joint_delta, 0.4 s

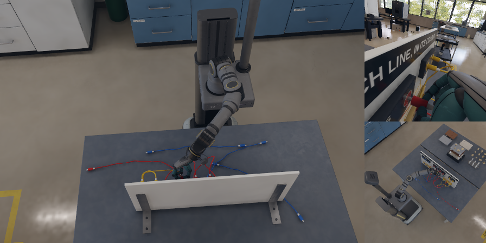R joints -14 68 -81 52 49 52 72, 676 -244 226, 55 -3 -84, -5 -100 0, 2, tips 13 27 90, 16 46 92, 6 38 53. Torso joints 572. Base. Camera 1247 -229 1574, -54 0 -84, 6 100 -3

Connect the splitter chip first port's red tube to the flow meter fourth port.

R491531470481491499609498t506528479i508473472m500500499 B500500500
